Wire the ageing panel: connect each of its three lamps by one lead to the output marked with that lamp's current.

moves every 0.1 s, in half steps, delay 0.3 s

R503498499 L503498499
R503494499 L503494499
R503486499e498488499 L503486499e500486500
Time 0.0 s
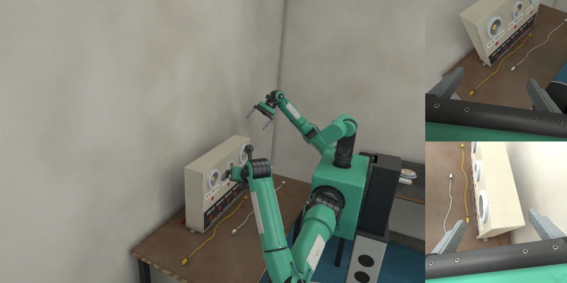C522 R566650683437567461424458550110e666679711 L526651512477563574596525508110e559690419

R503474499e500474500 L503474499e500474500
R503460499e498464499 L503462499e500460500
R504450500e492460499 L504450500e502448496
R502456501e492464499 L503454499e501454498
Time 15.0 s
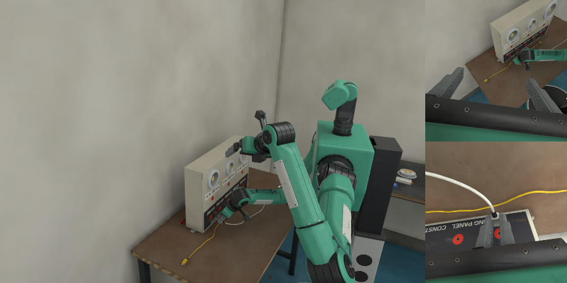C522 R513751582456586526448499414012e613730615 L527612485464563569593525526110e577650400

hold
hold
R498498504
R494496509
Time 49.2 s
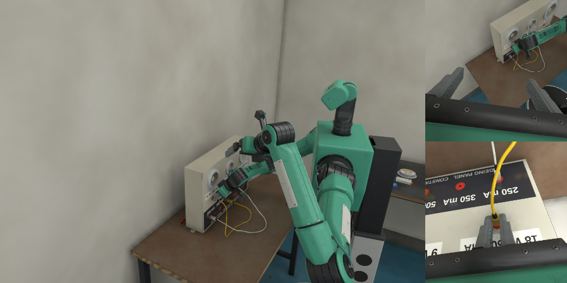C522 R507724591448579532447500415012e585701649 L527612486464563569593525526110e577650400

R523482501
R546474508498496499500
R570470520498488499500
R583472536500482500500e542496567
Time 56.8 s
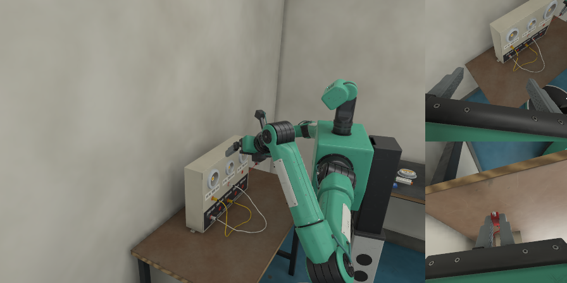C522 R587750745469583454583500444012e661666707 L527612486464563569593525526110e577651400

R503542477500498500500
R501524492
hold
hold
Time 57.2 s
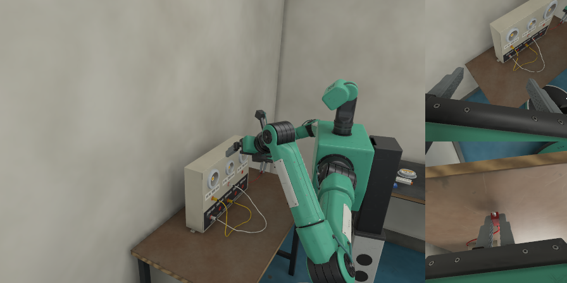C522 R592760730475583450589499455012e667665707 L527612486464563569593525526110e577650400

hold
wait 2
R501498498500500500520
hold
hold
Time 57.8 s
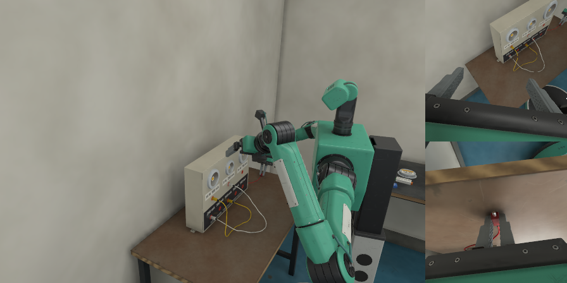C522 R592763729475583450589499455012e666667706 L527612486463563569593525526110e577650400

hold
R503488499
R501470498500502500500
R501460498500510500500
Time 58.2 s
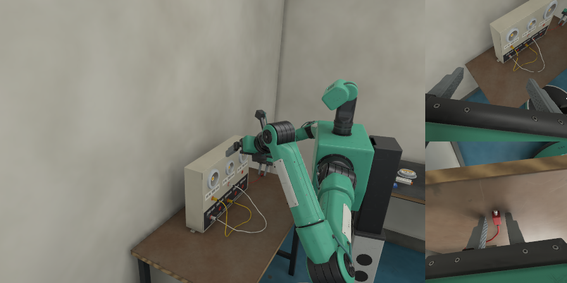C522 R592763729476583450589499455032e666667706 L527612486463563569593525526110e577650400

R501462498500524500500
R501466498500532500500
R499472497500536500500
R499476497500538500500
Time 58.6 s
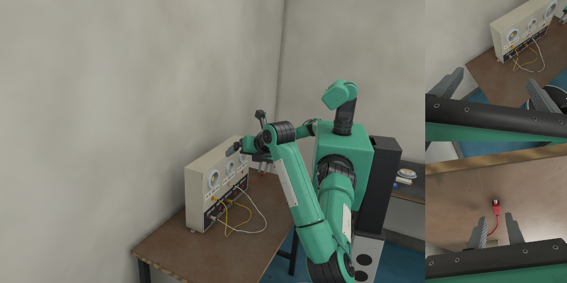C522 R592758729474583451588499452032e668663707 L527612486464563569593525526110e577650400

R499480497500538500500
R499482497500536500500
R500484496500536500500
R500488496500538500500
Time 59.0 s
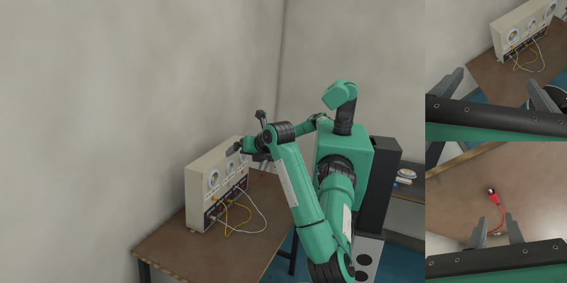C522 R592752729462584461570499428032e675654708 L527612486463563569593525526110e577650400

R499488497500538500500
R501490498500536500500
R500490496499536502500
R500492496499536502500
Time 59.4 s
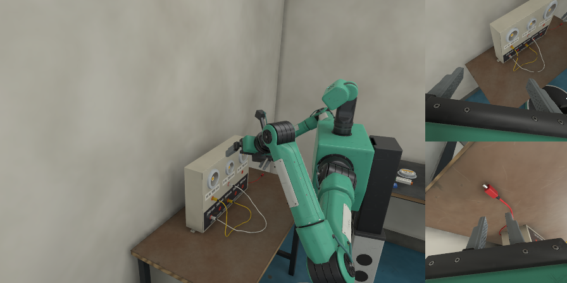C522 R591750728454584472550498414032e680645707 L527612486463563569593525526110e577650400

R502492496500538500500
R500492496501538498500
R499494497501536498500
R501496498500534500500
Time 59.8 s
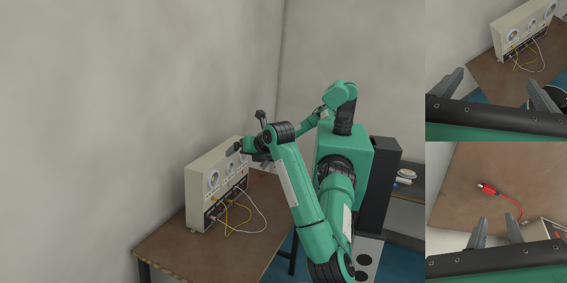C522 R591748728447584487521498402032e682639707 L527612486463563569593525526110e577650400

R501496498499532502500
R502496496500530500500
R502496496500528500500
R502496496498528499500
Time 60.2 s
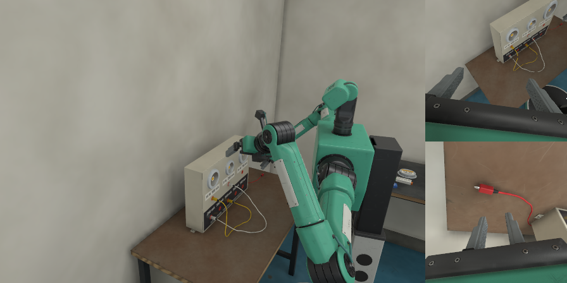C522 R591747727447585502495499400032e683635707 L527612486463563569593525526110e577650400

R502498496498530499500
R503500497500534500500
R501498498500536500500
R501498498500538500500
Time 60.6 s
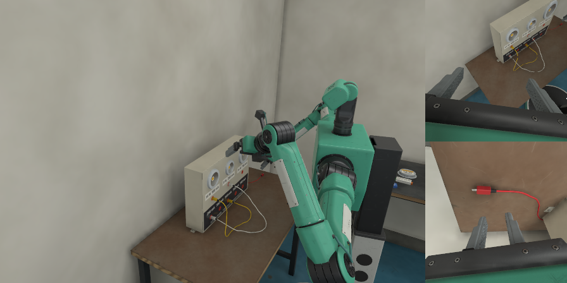C522 R591747727449585513474499403032e682633707 L527612486463563569593525526110e577650400

R503498499500538500500
R503498497500538500500
R502500496500538500500
R502500496500538500500
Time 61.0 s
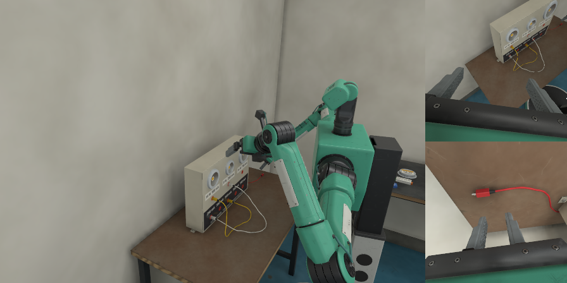C522 R591747726454585526449499414032e683635707 L527612486463563569593525526110e577650400

R503500499500538500500
R503502497500538500500
R503502497500538500500
R503502497500536500500
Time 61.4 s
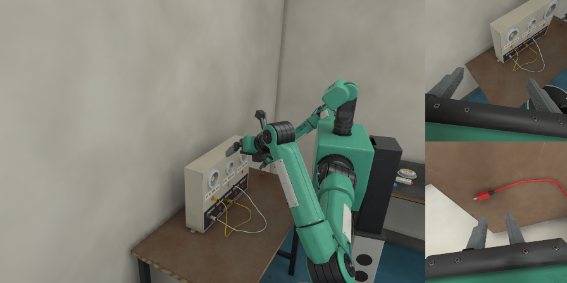C522 R591747726464585538427500431032e682639707 L527612486463563569593525526110e577650400

R505502498500536500500
R503502497498538499500
R505504498498538499500
R505504498500536500500e478528502
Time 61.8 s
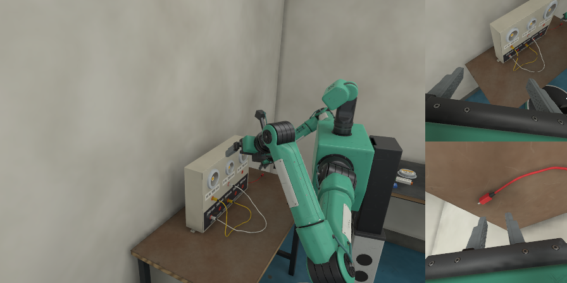C522 R592748726476585547411500454032e680645707 L527612486464563569593525526110e577650400

R504504500500536500500
R502504501500538500500
R504508500500538500500
R506508500500536500500
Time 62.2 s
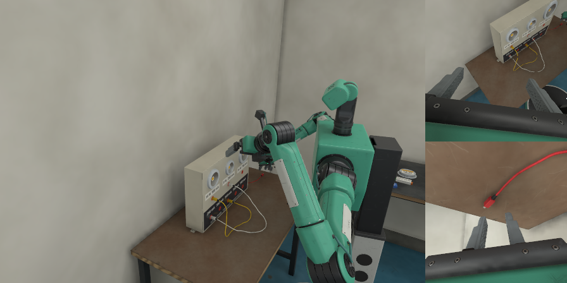C522 R592749725490585551402500480032e676652708 L527612486463563569593525526110e577650400

R506508500500536500500
R506508502500536500500
R507512505498532499500
R505514509500522500500
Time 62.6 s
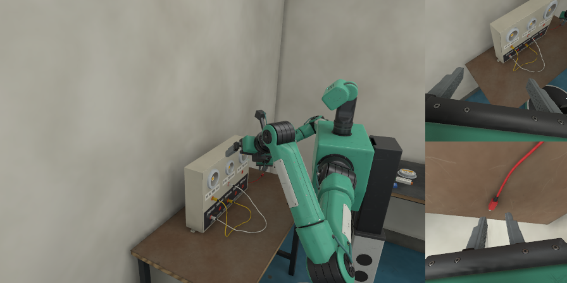C522 R593751726504585552400500508032e672658707 L527612486464563569593525526110e577650400

R505514509500512500500
R505508504
R504500502500502500500
hold
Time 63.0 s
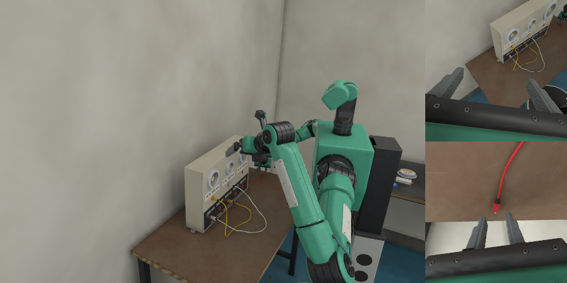C522 R594754727515585550404501528032e668664707 L527612486464563569593525526110e577650400

hold
R501510509502506501500
R502522516502512501500
R504532517500514500500
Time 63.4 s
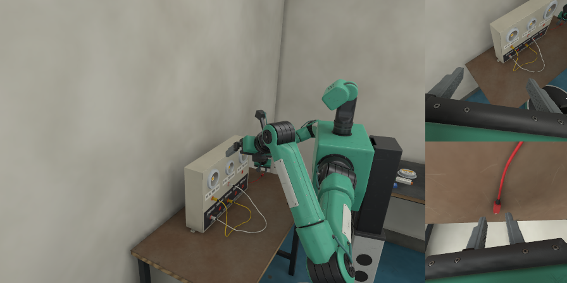C522 R594754727516586549404501530032e668665707 L527612486463563569593525526110e577650400

R503536514500512500500
R503532508
R502524501
R503512499
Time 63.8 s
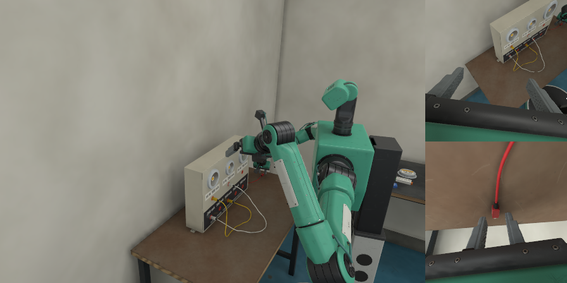C522 R594760731520585548407501537032e666669706 L527612486464563569593525526110e577650400

hold
R501506498499500502500
hold
R501506498499500502490
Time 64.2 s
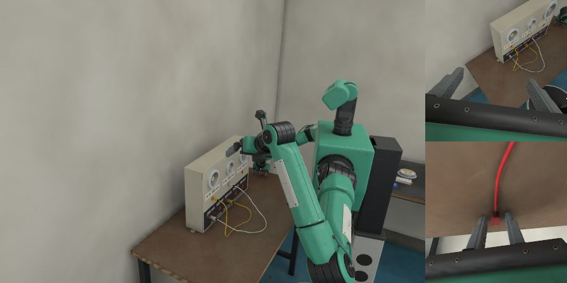C522 R594763731521585548408500539032e664672705 L527612486463563569593525526110e577650400

R501504498
R497500503501498503476
hold
hold
hold
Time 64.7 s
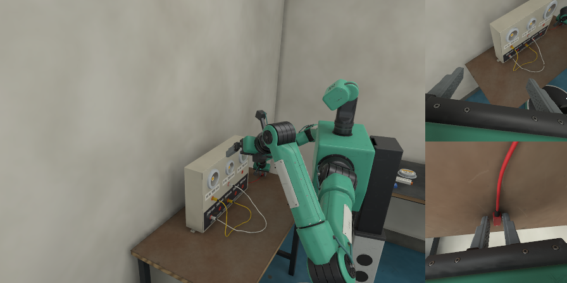C522 R595763731521585548408501539013e664672705 L527612486463563569593525526110e577650400

R503496499
R509478499
R516452502
R531426513
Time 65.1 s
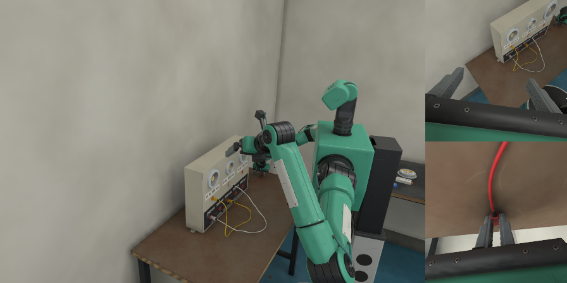C522 R594763731520585549408500539012e664672705 L527612486464563569593525526110e577650400

R546410525
R554404542
R557406551
R556410559
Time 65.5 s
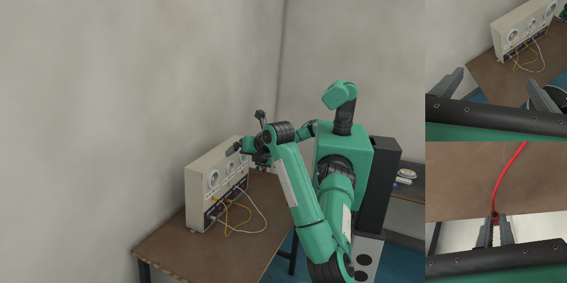C522 R599752733520585549408500538012e669664707 L527612486464563569593525526110e577650400

R553412565503500499500
R552414569503500497500
R551412570503502497500
R546410573505502498500
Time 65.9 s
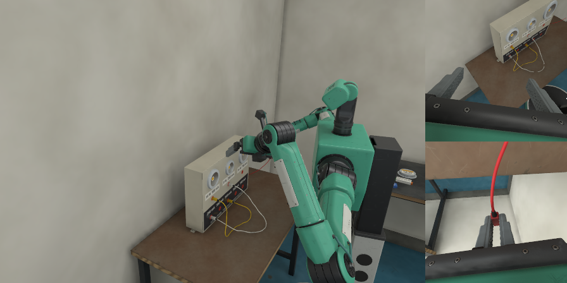C522 R610732745520585549408500538012e679644708 L527612486463563569593525526110e577650400

R540408572505500498500
R533408572505500498500
R532406571505500498500e520476489
R529402568507500499500
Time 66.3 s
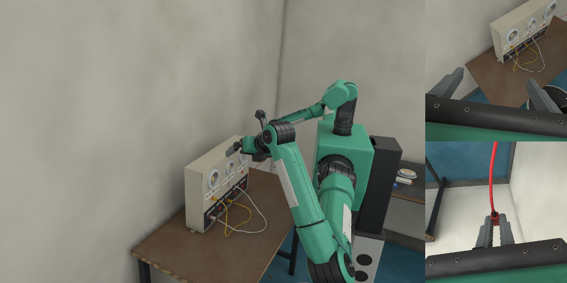C522 R620714761522583551408500539012e686628705 L527612486463563569593525526110e577650400

R527400565507500499500
R530398560505500498500
R538398550
R557410523503500499500
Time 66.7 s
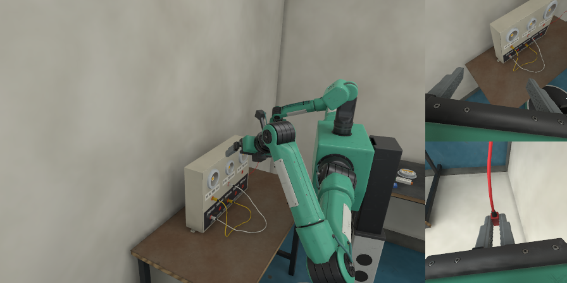C522 R626696774523581554408500539012e690621702 L527612486464563569593525526110e577650400

R575428490
R579464448
R571502416
R551532400
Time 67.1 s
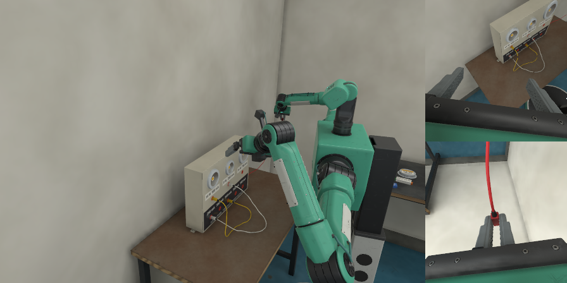C522 R634676785524579556408500539012e694614699 L527612486464563569593525526110e577650400

R531550396
R510562396
R493566400500498500500
R477568402500490500500
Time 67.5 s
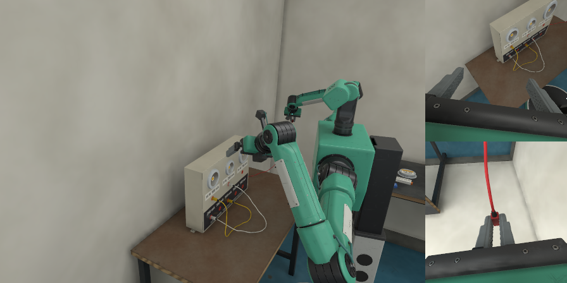C522 R649675767524579557408500539012e706600687 L528612486463563569593525526110e577650400

R467568407498482499500
R457568409498474499500
R452568411500470500500
R444566415499466502500
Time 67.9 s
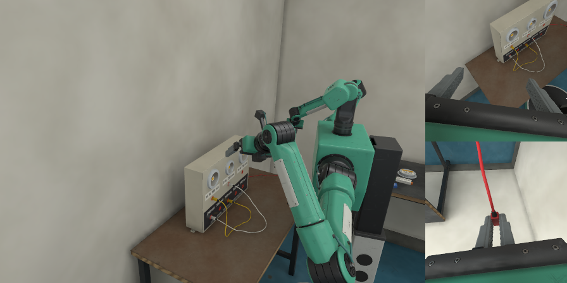C522 R647690745521579558406500534012e709598683 L527612486464563569593525526110e577650400

R439564417499462502500
R436560418500460500500
R435558420500460500500
R434554424498460499500
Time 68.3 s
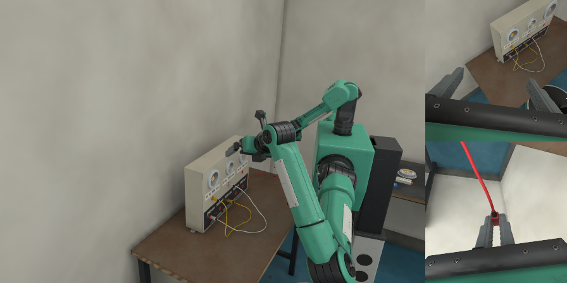C522 R635704727507579561401500511012e705602688 L527612486464563569593525526110e577650400

R431550426500458500500
R431548426500458500500
R431546426500460500500
R428544428500460500500
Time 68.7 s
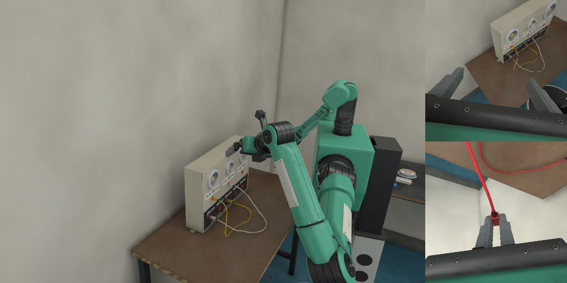C522 R623715712491579561401500485012e698614697 L527612486464563569593525526110e577650400

R424542426499458502500
R421540425499458502500
R418540421498460499500
R414540420497462497500
